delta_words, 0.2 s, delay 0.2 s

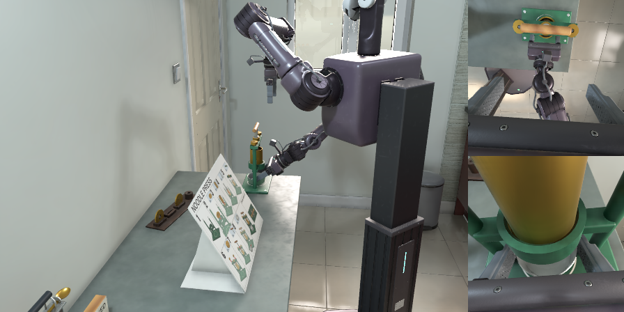R 78 764 1760, -81 57 15, 18 0 98, 77. L 142 411 1752, 0 100 0, 20 0 98, 110. Base. Camera 809, -1 36 93, 100 3 0

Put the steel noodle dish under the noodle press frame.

R right 2 down 1 tipaway 0 close 10 L right 0 tipaway 0 B500500500
